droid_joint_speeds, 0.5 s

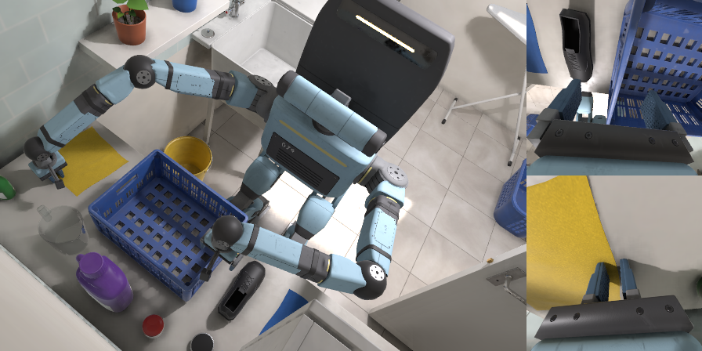R joints -64 141 10 55 -29 63 -101, 684 -664 873, -4 0 -100, 99 -11 -4, 21. L joints 103 12 -87 81 -79 98 -110, 606 -12 1080, 0 0 -100, 0 -100 0, 94. Torso joints 187. Camera 935 116 2107, -52 -15 -84, -56 80 20

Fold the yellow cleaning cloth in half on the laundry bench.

[0.07, -0.02, -0.02, 0.08, -0.03, -0.08, 0.02, 1.00, 0.00, 0.00, 0.00, 0.00, 0.00, 0.00, 0.00, 0.00, 0.000]
